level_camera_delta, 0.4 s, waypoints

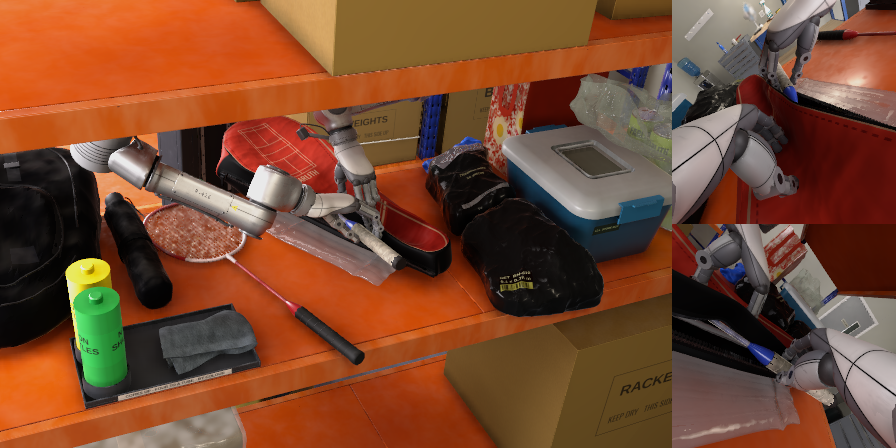R 90 1009 1466, 42 91 -6, 85 -37 38, 19, tips 20 60 131, 27 93 136, 7 98 136, -12 99 131. L 89 1031 1633, 1 100 -1, -57 1 82, 47, tips 13 -19 134, 22 -87 134, 6 -79 135, -11 -76 130. Base. Camera 1064, 3 55 83, 100 -5 0

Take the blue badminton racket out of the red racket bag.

R491497497500503498485t504533478i497476497m500486498r501492500 L505512502501497501499t500498500i502500501m500499500r500496502 B500500500
